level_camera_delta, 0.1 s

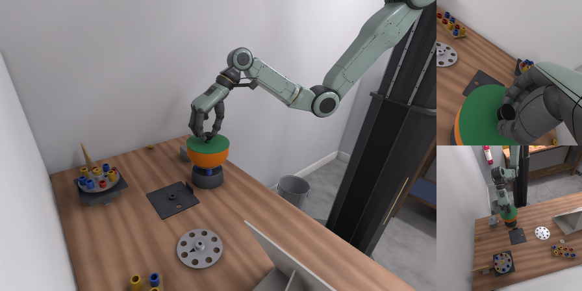R -22 349 715, 0 100 -1, -86 0 -52, 23, tips 19 35 148, 31 79 149, 7 77 149, -14 48 73. Base. Camera 1401, 2 48 88, 100 -3 0

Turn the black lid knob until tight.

R500499500501506500485t504530489i498485495m500485493r500501498 B500500500
